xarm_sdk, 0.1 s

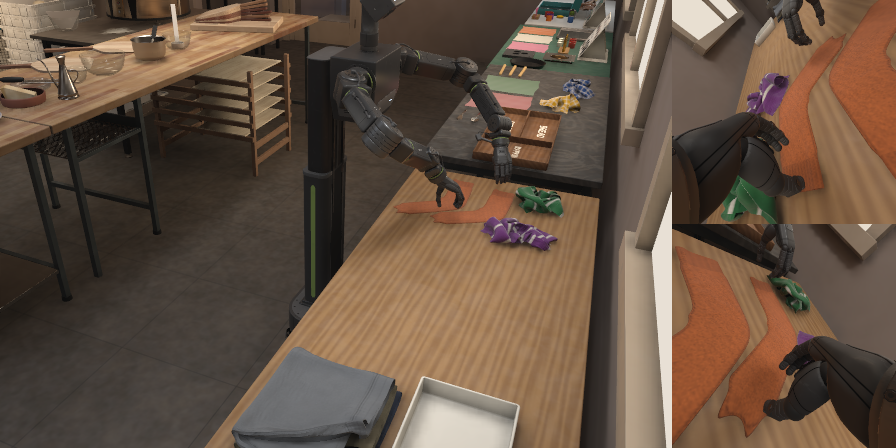R 422 -136 884, 0 0 -100, 85 52 0, 44, tips 13 11 104, 17 67 105, 3 68 105, -11 68 102, -23 70 92. L 539 140 890, 8 4 -100, -34 94 1, 44, tips 13 -11 104, 18 -68 106, 3 -68 105, -11 -68 103, -23 -70 92. Base. Camera 803 -1967 1836, -35 80 -49, 91 41 1
right.set_servo_cartesian([421.5, -136.0, 883.8, -179.8, 0.1, 121.5])
right.set_gripper_position(459)
right.move_thumb(12.7, 11.3, 104.3)
right.move_index(17.4, 67.0, 105.2)
right.move_middle(3.4, 67.9, 105.4)
right.move_ring(-10.5, 68.4, 102.1)
right.move_little(-23.0, 70.0, 92.1)
left.set_servo_cartesian([539.1, 139.7, 890.3, 179.6, 4.9, -160.1])
left.set_gripper_position(465)
left.move_thumb(12.8, -11.1, 104.5)
left.move_index(17.7, -67.8, 105.6)
left.move_middle(3.2, -67.9, 105.1)
left.move_ring(-10.9, -68.1, 102.6)
left.move_little(-23.2, -69.7, 91.7)
base.move(0.0, 0.0, 0.0)

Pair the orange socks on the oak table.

right.set_servo_cartesian([418.9, -128.4, 869.1, -180.1, 0.4, 123.0])
right.move_thumb(12.8, 11.4, 104.4)
right.move_index(17.4, 67.2, 105.2)
right.move_middle(3.3, 67.7, 105.0)
right.move_ring(-10.6, 68.2, 102.1)
right.move_little(-23.0, 70.1, 92.1)
left.set_servo_cartesian([559.7, 139.6, 871.4, 180.0, 5.8, -171.0])
left.set_gripper_position(467)
left.move_thumb(12.9, -11.6, 104.5)
left.move_index(17.7, -68.0, 105.6)
left.move_middle(3.2, -68.3, 105.1)
left.move_ring(-11.0, -67.9, 102.6)
left.move_little(-23.3, -70.2, 91.7)
base.move(0.1, 0.0, 0.0)
